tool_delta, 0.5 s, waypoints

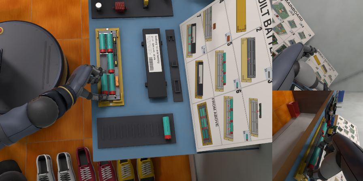R -47 777 249, 76 65 6, -8 0 100, 42, tips 16 9 125, 15 85 125, 7 45 63, -10 43 56, -22 42 50. L -55 460 601, 48 -7 -87, -87 -3 -48, 96, tips 15 12 123, 21 -106 124, 4 -106 125, -13 -107 122, -28 -104 102. Base. Camera 808, 6 96 28, 100 -7 0

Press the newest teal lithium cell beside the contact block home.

R485501490501524500505t499496500i500503500m500499507r501497503l501498505 L500500500 B500500500
